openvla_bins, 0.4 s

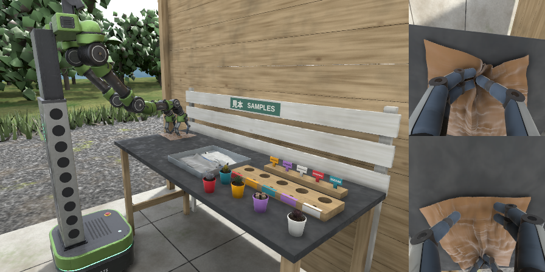R -165 -24 2011, 1 97 25, -80 16 -57, 59, tips 0 -38 145, 12 38 147, -12 38 147. L -273 -30 2157, -2 97 23, 80 -13 59, 0, tips 0 7 141, 12 -10 144, -12 -8 144. Base. Camera 1320, -1 -97 -25

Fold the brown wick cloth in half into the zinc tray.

128 132 131 127 128 130 99 128 132 128 128 125 128 128 125 128 128 129 128 128 128 128 1 128 128 128 128 129 128 128 128 128 128 128 128
